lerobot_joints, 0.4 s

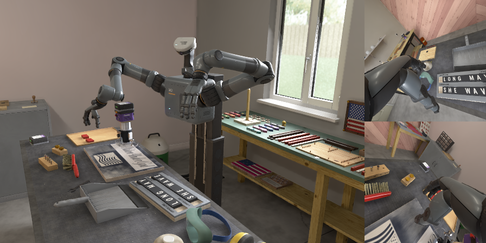R joints 106 79 -110 127 75 -94 141, 522 -292 187, 1 -1 -100, 26 -96 2, 63, tips 17 7 124, 27 87 124, 6 87 125, -13 40 66. L joints 69 133 -52 115 -77 70 -145, 427 413 374, 0 0 -100, -90 -43 -1, 96, tips 17 13 122, 29 -106 123, 6 -107 125, -18 -107 121. Torso joints 720. Base. Camera 1280 1308 674, -65 -72 -27, -74 67 1
{"right_j1.pos": 105.9, "right_j2.pos": 79.0, "right_j3.pos": -110.1, "right_j4.pos": 127.1, "right_j5.pos": 75.3, "right_j6.pos": -94.3, "right_j7.pos": 140.9, "right_grip.pos": 66, "right_thumb_x.pos": 17.0, "right_thumb_y.pos": 6.7, "right_thumb_z.pos": 123.5, "right_index_x.pos": 27.2, "right_index_y.pos": 86.6, "right_index_z.pos": 124.4, "right_middle_x.pos": 5.6, "right_middle_y.pos": 86.6, "right_middle_z.pos": 124.7, "right_ring_x.pos": -13.1, "right_ring_y.pos": 39.9, "right_ring_z.pos": 66.3, "left_j1.pos": 69.1, "left_j2.pos": 133.1, "left_j3.pos": -52.0, "left_j4.pos": 115.4, "left_j5.pos": -76.9, "left_j6.pos": 70.1, "left_j7.pos": -144.6, "left_grip.pos": 100, "left_thumb_x.pos": 16.9, "left_thumb_y.pos": 12.6, "left_thumb_z.pos": 122.0, "left_index_x.pos": 29.1, "left_index_y.pos": -106.0, "left_index_z.pos": 123.5, "left_middle_x.pos": 5.6, "left_middle_y.pos": -106.9, "left_middle_z.pos": 124.6, "left_ring_x.pos": -18.0, "left_ring_y.pos": -107.0, "left_ring_z.pos": 121.0, "t1.pos": 719.6, "forward.pos": 0.0, "left.pos": 0.0, "turn_left.pos": 0.0}

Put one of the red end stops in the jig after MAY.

{"right_j1.pos": 101.5, "right_j2.pos": 88.9, "right_j3.pos": -111.9, "right_j4.pos": 119.8, "right_j5.pos": 72.7, "right_j6.pos": -94.0, "right_j7.pos": 136.9, "right_grip.pos": 66, "right_thumb_x.pos": 17.1, "right_thumb_y.pos": 6.8, "right_thumb_z.pos": 123.5, "right_index_x.pos": 27.5, "right_index_y.pos": 86.8, "right_index_z.pos": 124.4, "right_middle_x.pos": 5.6, "right_middle_y.pos": 86.8, "right_middle_z.pos": 124.7, "right_ring_x.pos": -13.3, "right_ring_y.pos": 40.0, "right_ring_z.pos": 65.9, "left_j1.pos": 69.1, "left_j2.pos": 133.2, "left_j3.pos": -52.0, "left_j4.pos": 115.5, "left_j5.pos": -77.0, "left_j6.pos": 70.0, "left_j7.pos": -144.6, "left_grip.pos": 100, "left_thumb_x.pos": 16.8, "left_thumb_y.pos": 12.6, "left_thumb_z.pos": 122.0, "left_index_x.pos": 29.1, "left_index_y.pos": -106.0, "left_index_z.pos": 123.5, "left_middle_x.pos": 5.6, "left_middle_y.pos": -106.9, "left_middle_z.pos": 124.6, "left_ring_x.pos": -18.0, "left_ring_y.pos": -107.0, "left_ring_z.pos": 121.0, "t1.pos": 720.0, "forward.pos": 0.0, "left.pos": 0.0, "turn_left.pos": 0.0}
